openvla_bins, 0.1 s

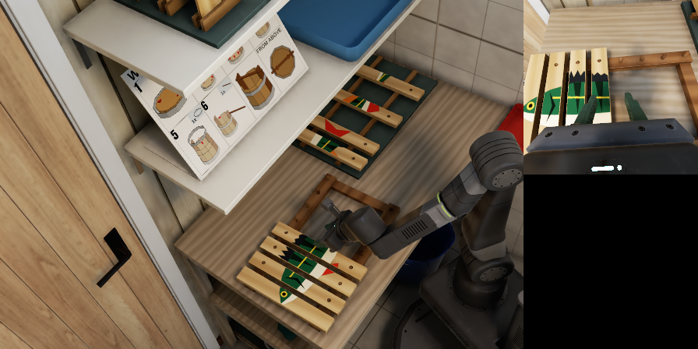R 174 172 1743, -38 22 90, 58 -70 41, 50. Base. Camera 1604, -14 -59 -80

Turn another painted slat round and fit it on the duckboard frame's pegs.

130 111 139 127 138 126 133 128 128 128
